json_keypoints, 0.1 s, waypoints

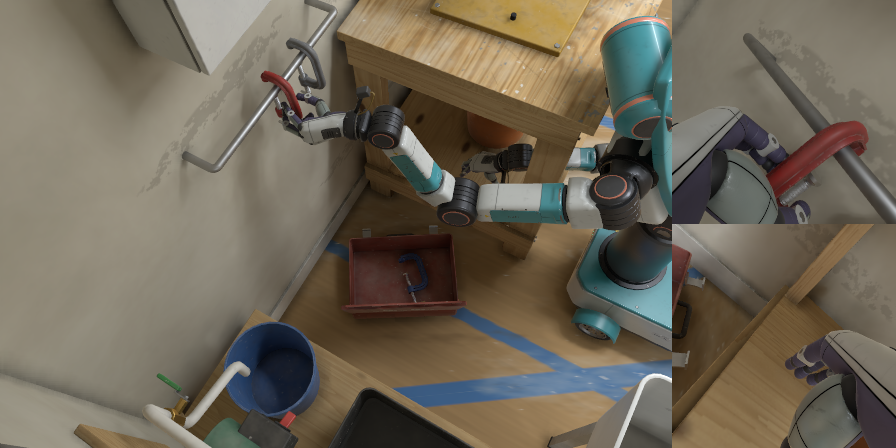R 520 -1 295, 0 0 -100, 100 0 0, 93, tips 15 -10 122, 21 103 119, 4 105 123, -13 105 119, -28 101 98. L 849 383 965, 94 -32 -9, -32 -95 1, 26, tips 16 -24 122, 24 -64 123, 6 -67 123, -9 -31 78, -18 -32 70. Camera 235 950 2009, 32 -31 -89, -85 -52 -12
{"right": {"points": [520.1, -0.6, 414.6, 463.4, -0.7, 294.7, 576.5, -0.6, 294.5], "thumb": [14.8, -9.7, 122.0], "index": [21.3, 103.4, 119.1], "middle": [3.9, 105.1, 122.9], "ring": [-12.6, 105.4, 119.5], "little": [-28.4, 101.5, 98.4]}, "left": {"points": [735.6, 421.1, 975.1, 841.5, 360.9, 964.7, 856.3, 404.9, 964.4], "thumb": [15.5, -23.8, 121.8], "index": [23.8, -64.0, 123.0], "middle": [6.0, -66.6, 122.6], "ring": [-8.5, -31.1, 78.1], "little": [-18.2, -31.9, 70.0]}}

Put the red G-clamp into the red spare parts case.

{"right": {"points": [520.0, -0.1, 415.1, 463.4, -0.1, 295.1, 576.5, 0.0, 295.0]}, "left": {"points": [735.0, 421.5, 974.2, 842.0, 364.7, 964.6, 854.4, 400.7, 964.7], "thumb": [14.5, -28.8, 121.8], "index": [23.8, -59.0, 122.0], "middle": [6.0, -62.6, 122.6], "ring": [-8.6, -31.3, 77.6], "little": [-18.1, -32.1, 70.5]}}
